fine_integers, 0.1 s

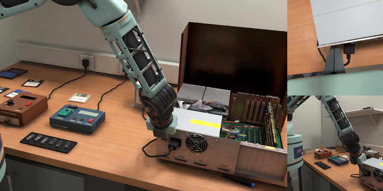R 650 -166 97, 35 35 -87, 71 -71 0, 0. Camera 184 -870 646, 43 80 -42, 89 -46 4
65034,-16635,9748,-26465,-10977,-7025,0

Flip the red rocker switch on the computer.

64359,-17345,10791,-26409,-10952,-7052,0
